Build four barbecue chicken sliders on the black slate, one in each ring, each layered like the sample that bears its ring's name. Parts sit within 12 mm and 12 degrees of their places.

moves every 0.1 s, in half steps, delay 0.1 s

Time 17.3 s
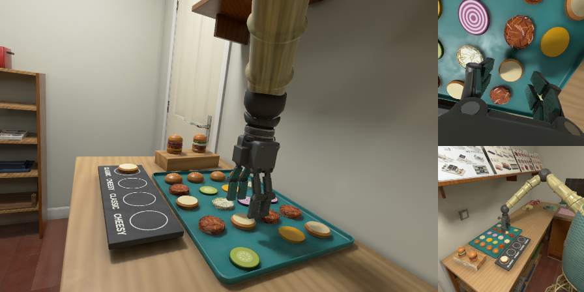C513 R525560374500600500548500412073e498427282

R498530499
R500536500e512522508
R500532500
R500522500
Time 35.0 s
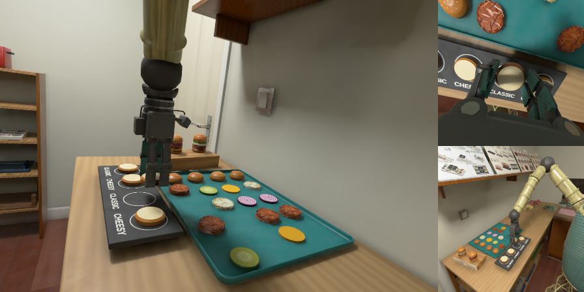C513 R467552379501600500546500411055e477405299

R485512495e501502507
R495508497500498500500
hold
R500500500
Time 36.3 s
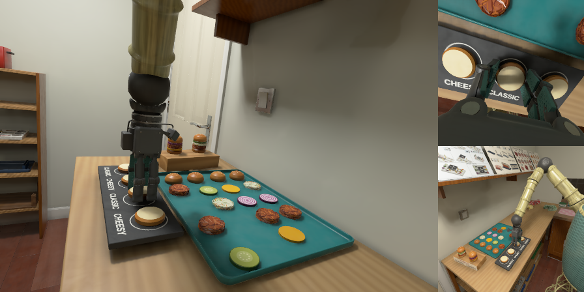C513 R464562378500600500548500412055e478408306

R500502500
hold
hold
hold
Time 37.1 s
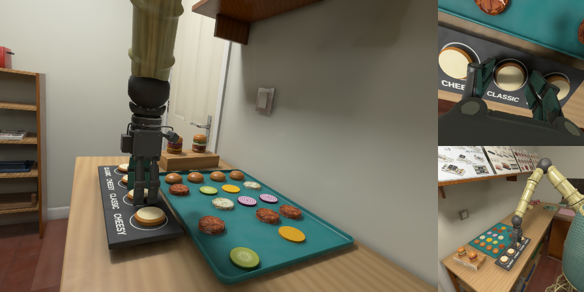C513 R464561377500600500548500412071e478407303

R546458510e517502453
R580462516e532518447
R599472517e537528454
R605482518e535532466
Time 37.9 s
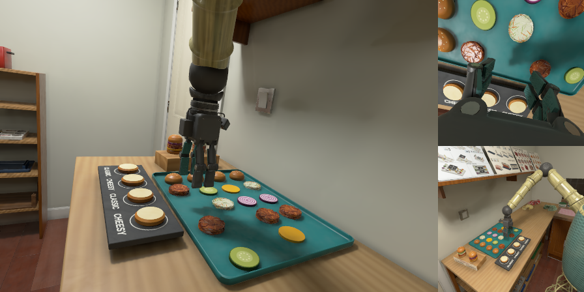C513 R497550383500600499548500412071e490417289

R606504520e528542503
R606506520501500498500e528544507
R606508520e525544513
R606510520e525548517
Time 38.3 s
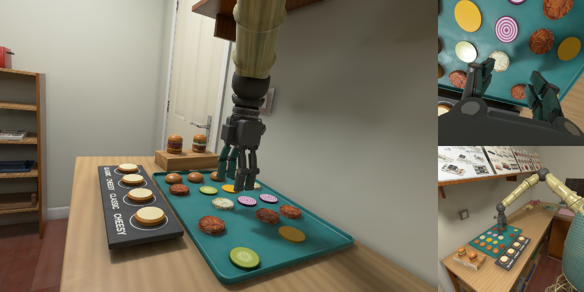C513 R524551388499600500548500412071e498429290

R606512520e523552521
R605516519e523556525
R596522518
R586522517
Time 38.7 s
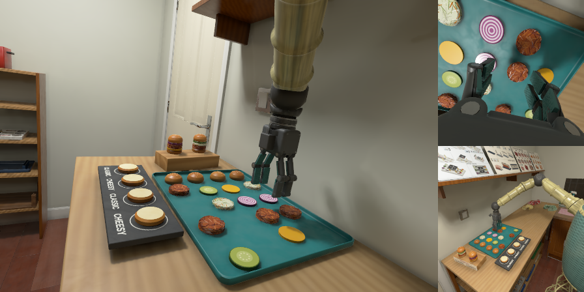C513 R544554391499600499548500412071e502438294

R561522513
R538518510
R517512506
R504506504
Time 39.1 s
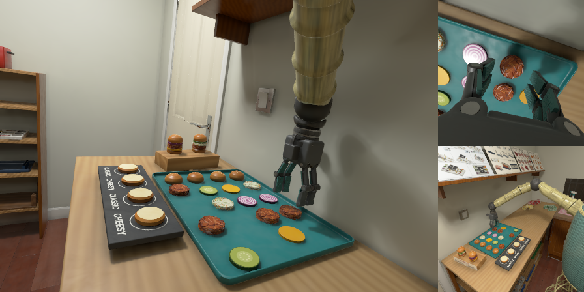C513 R559559394499600500548500412071e505448300

hold
R497500501501500498500
hold
R500498500
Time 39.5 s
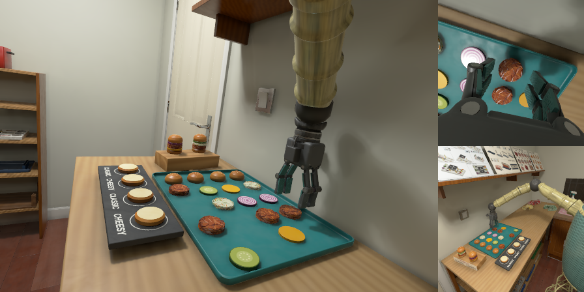C513 R559559394500600500548500412071e504448300

hold
hold
R497508501
R498518499
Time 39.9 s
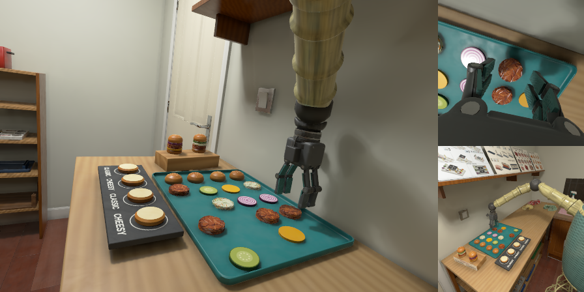C513 R559559394501600500548500412071e504448300

R498532499e509522500
R500538500e508524502
R500532500
R500520500
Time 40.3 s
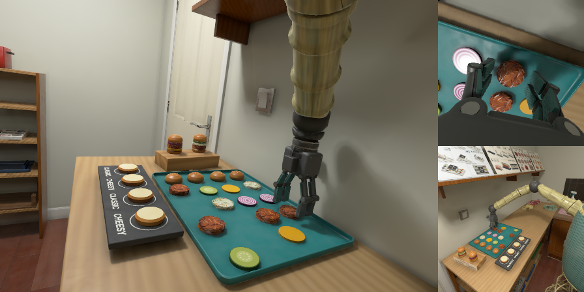C513 R559566394500600500548500412071e506452301

R499508502
R498504499
hold
hold
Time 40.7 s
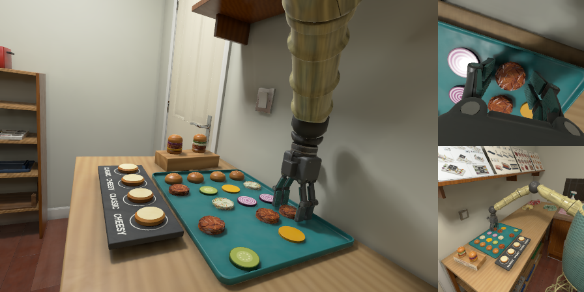C513 R559568394501600500548500412071e506453301

R499500502500500500478
hold
hold
hold
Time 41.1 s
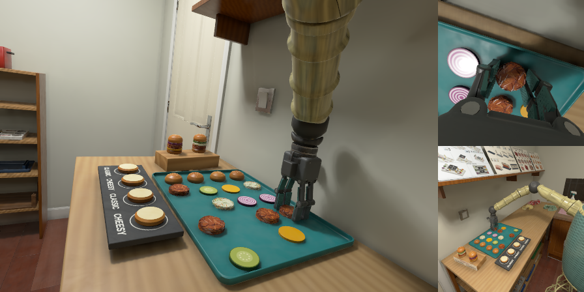C513 R559568394500600500548500412052e506453301

R500498500
R500496500
R498488499
R496472500
R487458503
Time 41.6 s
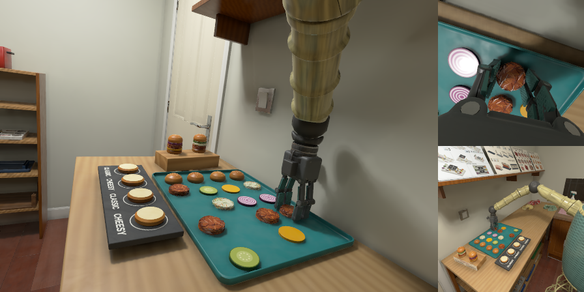C513 R559567394500600500548500412052e506451301

R454454510
R418458519e481450493
R401464524e479450498
R394472523499500502500e476450503
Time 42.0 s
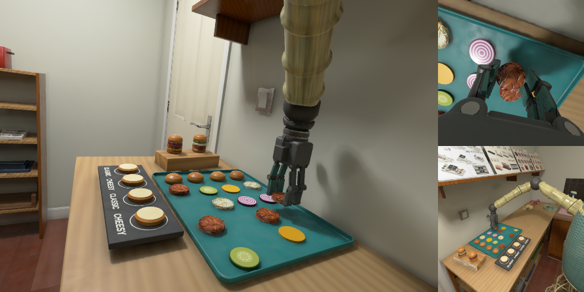C513 R550559396501600500548500412052e503444300

R393478522e474452511
R392480523e472454515
R392482523e472458520
R391484525e471460521
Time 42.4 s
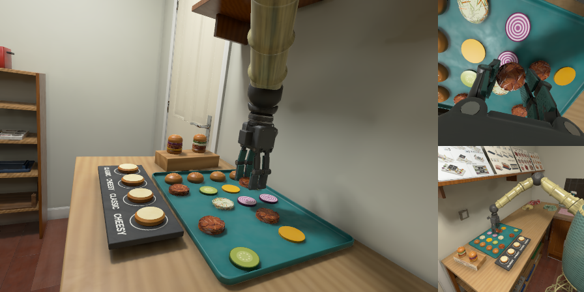C513 R527553401501600500548500412052e497433302

R392486523e469462525
R392486523e468464528
R392488523e467466530
R392490523e465468534
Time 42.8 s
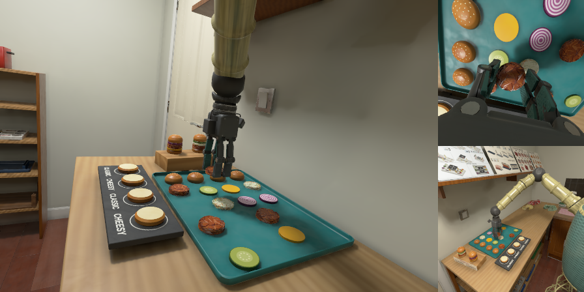C513 R503550406500600500548500412052e490424307

R392490523e461468536
R392490523e460470538
R392492523e459472542
R392494523e456474543
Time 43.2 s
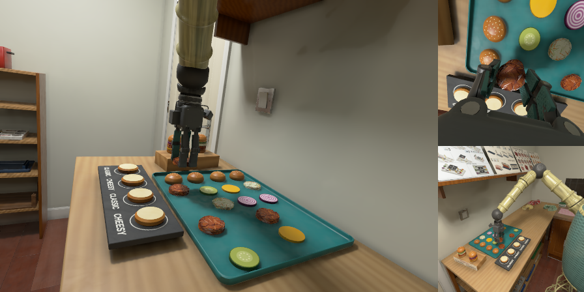C513 R477548412500600500548500412052e479414318

R392498523e454478546
R394500523e454482546
R401504522500500500500e456486547
R410508519e459490544
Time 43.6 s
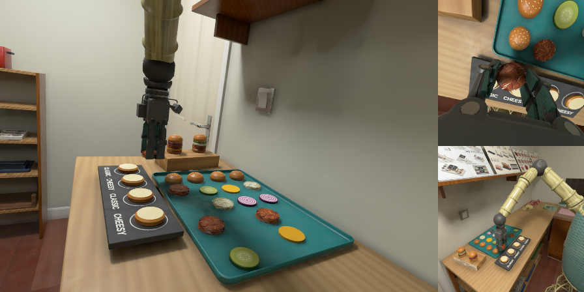C513 R454548417500600500548500412052e468410328

R434512516
R460514509
R482510504
R493506501
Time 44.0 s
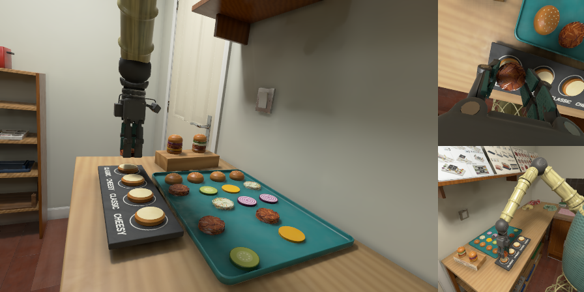C513 R441550419501600500548500412052e463409334

hold
hold
hold
R502514501
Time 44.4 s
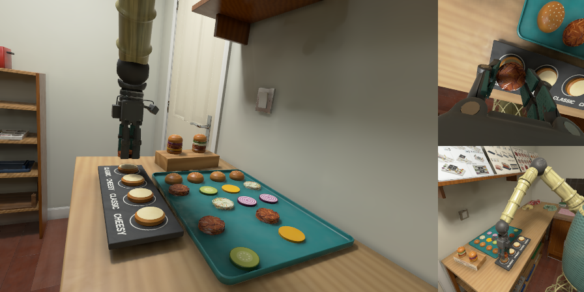C513 R440551420500600500548500412052e463410335

R502526501
R502534501
R502532501
R500522500e504512511
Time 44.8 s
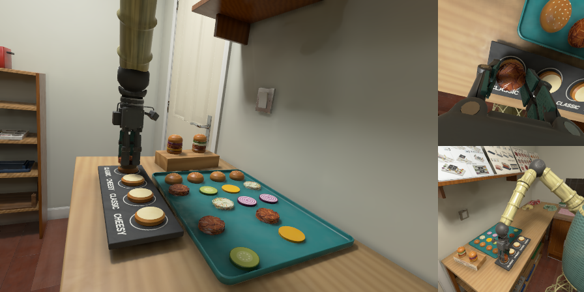C513 R441556420500600500548500412052e463412338

R500510500500500500522
hold
hold
hold
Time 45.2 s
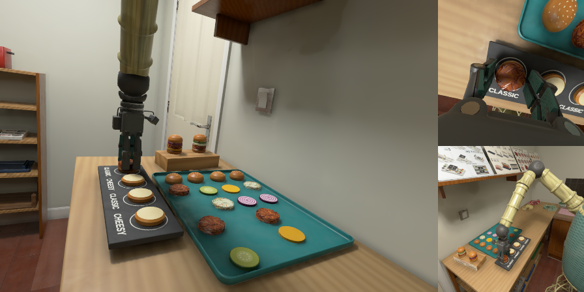C513 R441559420500600500548500412073e463414339

R498498499
R498496499
R500490500
R504476500
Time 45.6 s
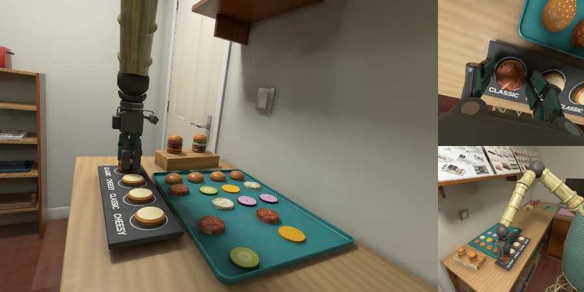C513 R441558420500600500548500412074e463413339

R513466500
R545464500e527498464
R577470503e544510457
R598480505e548518459
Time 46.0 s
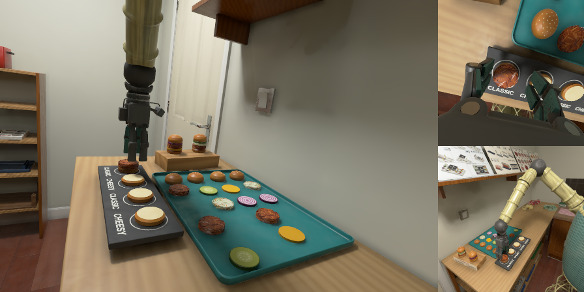C513 R450550420500600500548500412074e468412332

R605490506e547526465
R605496506e544530471
R603502505e541532476
R605506506e539534480
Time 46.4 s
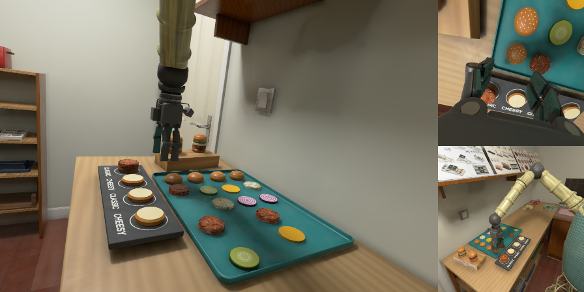C513 R473549421500600500548500412074e478419325

R605508506e538536483
R603510505e537538485
R601514504e535542489
R603516505e531544491
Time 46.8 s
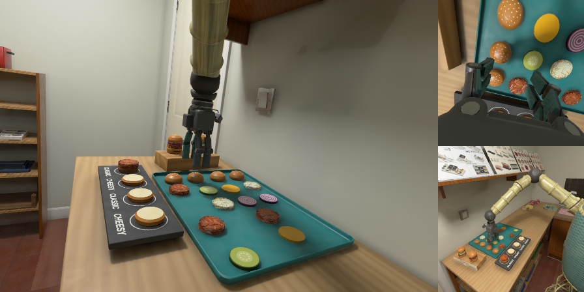C513 R496552422500600500548500412074e487428321

R602518507
R592522504
R579522504
R555520503
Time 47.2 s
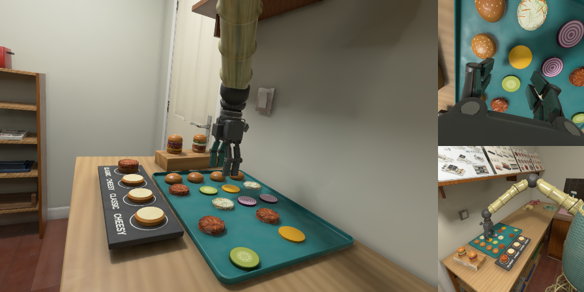C513 R514556423499600499548500412074e491436321

R532516503e513524500
R514510503e508514497
R504506502e502506501
R499502502e499500502
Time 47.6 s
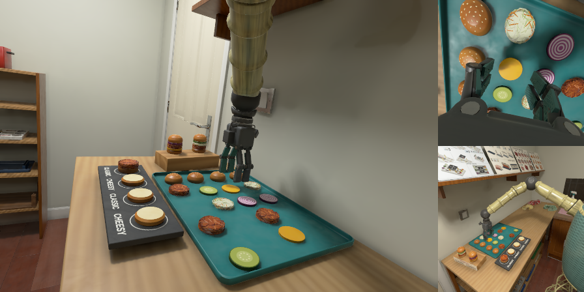C513 R521559423500600500548500412074e494442322

Re500500500
hold
hold
R498508499
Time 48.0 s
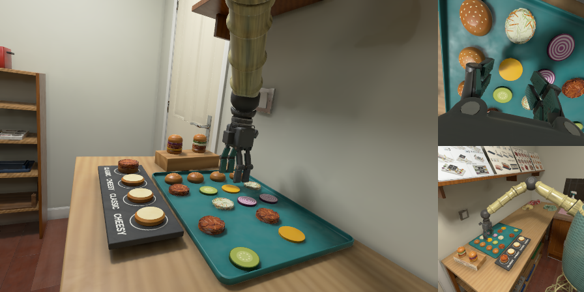C513 R521559423500600500548500412074e494442322

R496518498
R496532500
R499538502
R500534500
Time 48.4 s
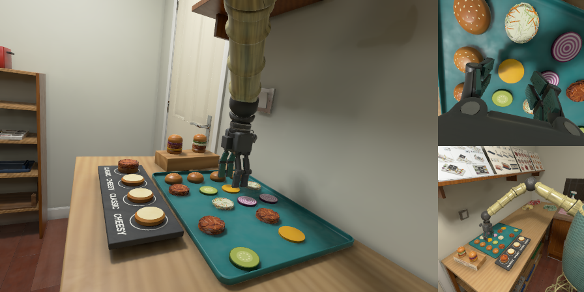C513 R520565423500600500548500412074e495444324

R501522498
R498512499
R500504500
R500500500
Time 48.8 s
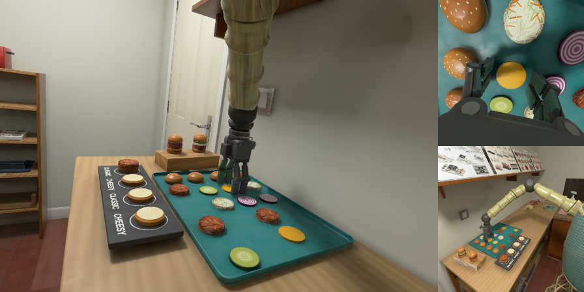C513 R520569423500600500548500412074e495446324

R500498500500500500476
hold
hold
R500500500
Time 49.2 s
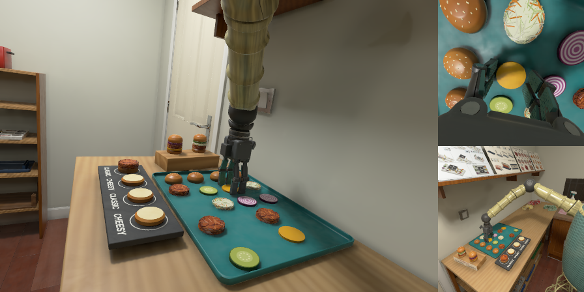C513 R520569423500600500548500412055e495446324

hold
hold
hold
R500496500
R498490499
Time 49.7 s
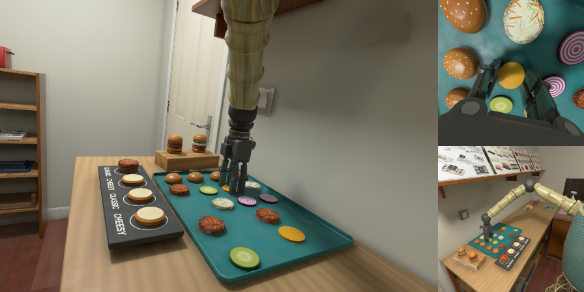C513 R520569423500600500548500412050e495446324

R496474500
R487460495
R456456485e489456477
R424460473e485444472
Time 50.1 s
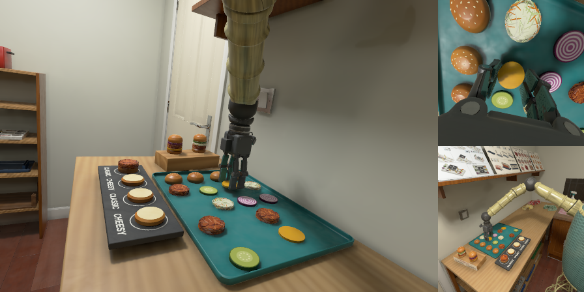C513 R518562422500600500548500412050e493439321

R404468467e477438475
R399472464e472436479
R397478464e471440483
R397478464e470444485
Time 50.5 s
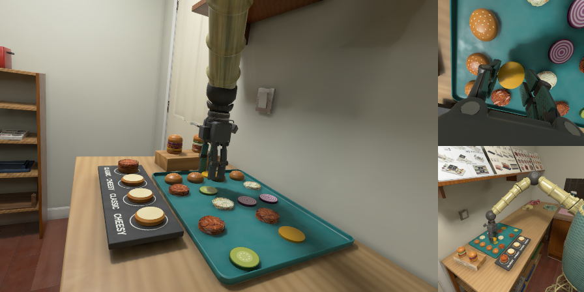C513 R498555415501600500548500412050e487425317

R396482463e466448487
R396482463e463448493
R396486463e462450496
R397488464e462454501
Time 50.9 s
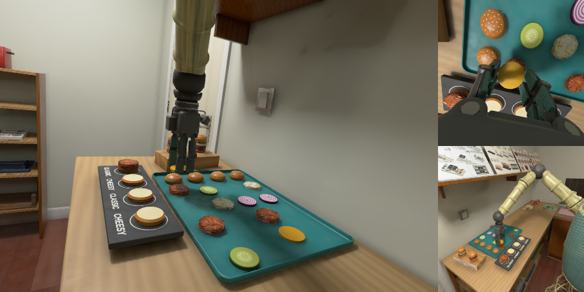C513 R478552408501600500548500412050e481417315

R404492465e462460503
R413496469e465466507
R435504478e473478509
R460506486e484490510
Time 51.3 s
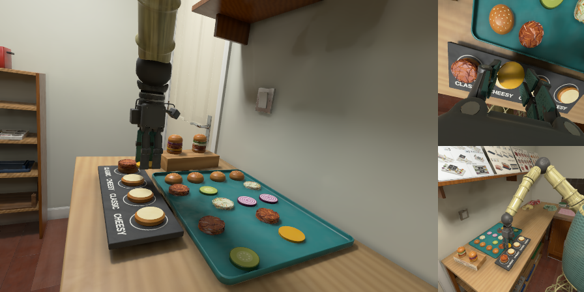C513 R456550400501600500548500412050e471406317

R479508494e495498506
R492506498
hold
hold
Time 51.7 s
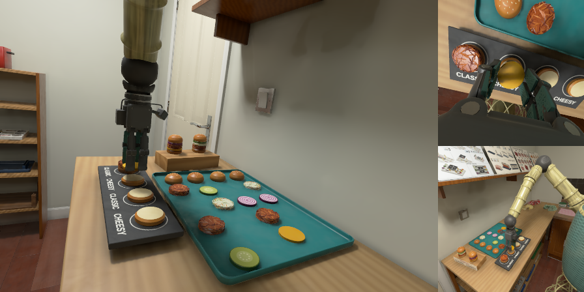C513 R452551399500600500548500412050e470405318

hold
R502512501
R502526501
R502534501
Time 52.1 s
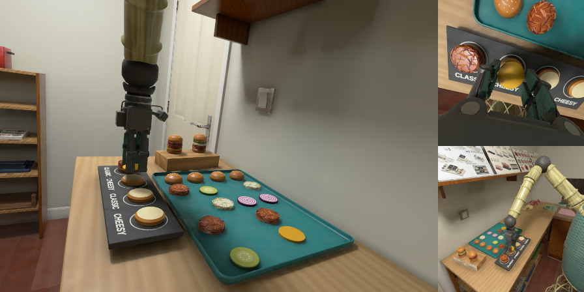C513 R452553399500600500548500412050e470406319

R500530500
R500520500
R500510500500500500523e504506506
Re504504500
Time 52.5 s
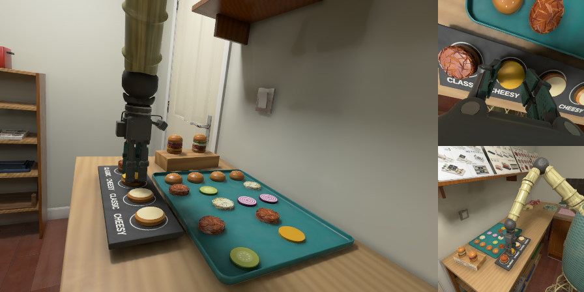C513 R452559399500600500548500412051e470409323

hold
hold
hold
R498496499
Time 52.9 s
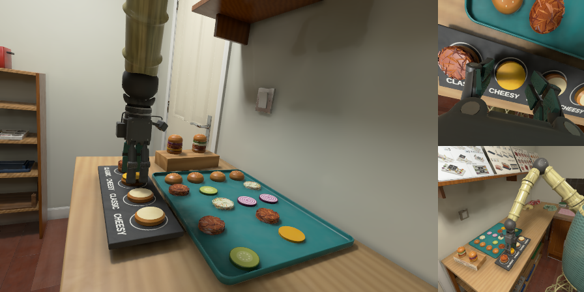C513 R452559399500600500548500412073e471409323

R500492500
R510482498
R524474492
R551474483500506500500e524498452
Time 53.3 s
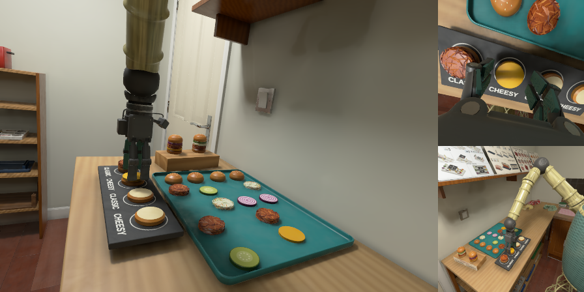C513 R455556398500600500548500412073e471408319

R578480475500512500500e534504441
R595486472500516500500e534508441
R599492469500520500500e531508444
R598494471500524500500e528510449
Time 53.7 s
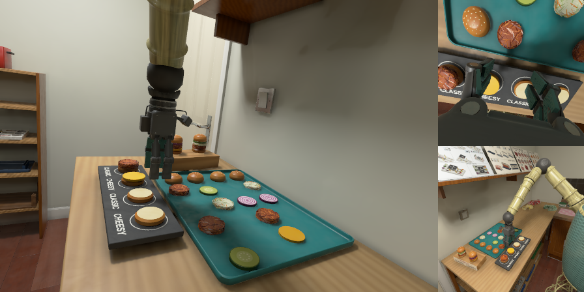C513 R471552393500600500539500408073e477409310

R599496469501524498500e525512455
R600498470501524498500e525514459
R599500469498524499500e524516461
R599500469498522499500
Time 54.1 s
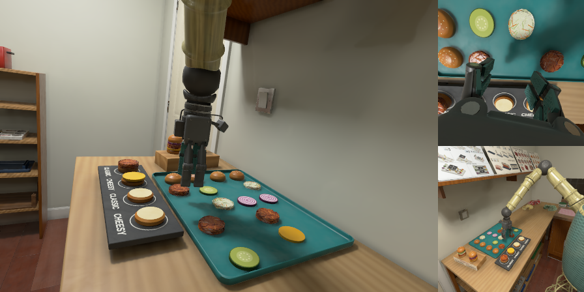C513 R496552385499600500520500402073e485413297

R598502471501522498500
R599502469501524498500e522520471
R599504469498524499500e524524474
R600506470498524499500e524526479
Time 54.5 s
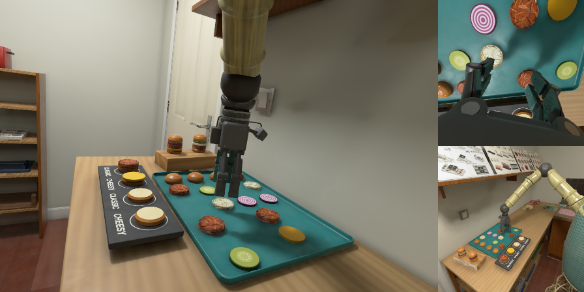C513 R517552379499600500502500400073e490418289

R599508472501524498500e522528482
R598508471501524498500e522530482
R596510470501522498500
R588516473500522500500
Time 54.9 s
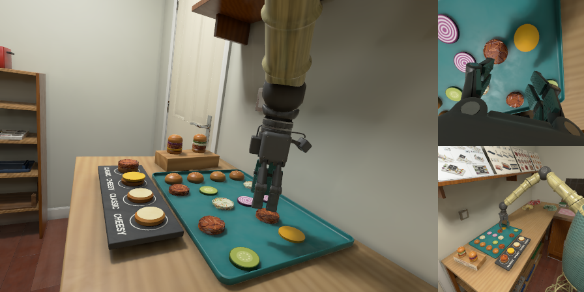C513 R536554373499600500486500401073e494423286

R576518478500522500500
R555518485499518497500
R531514491499514497500
R511510496
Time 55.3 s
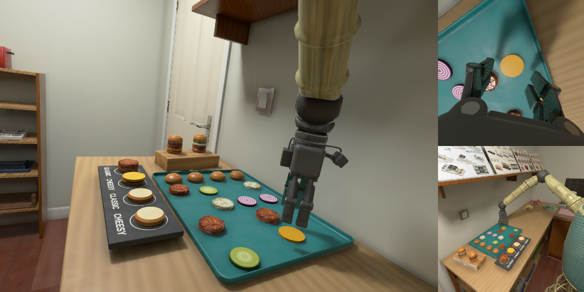C513 R551558368499600500472500404073e498429286

R503506499
hold
hold
hold
R499508502e504508497
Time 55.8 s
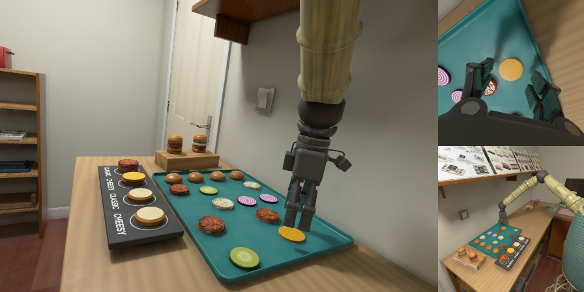C513 R552559368500600500470500405073e499430287

R499518502e507514499
R500532500
R500538500
R497534501
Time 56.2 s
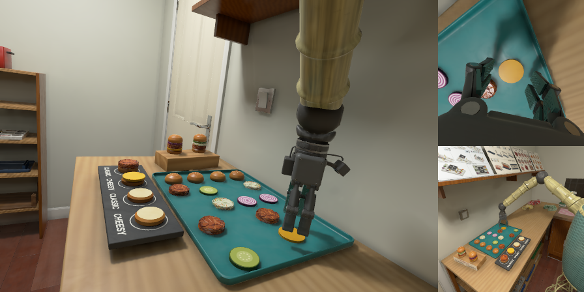C513 R552563368500600500470500405073e500432287

R497522501
R500510500
R500504500
hold
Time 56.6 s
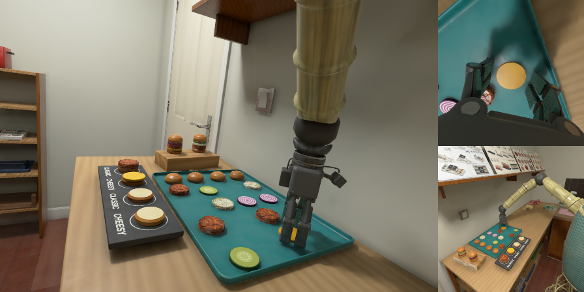C513 R552569368500600500470500405073e501435289

R497500501500500500477
hold
hold
R500500500
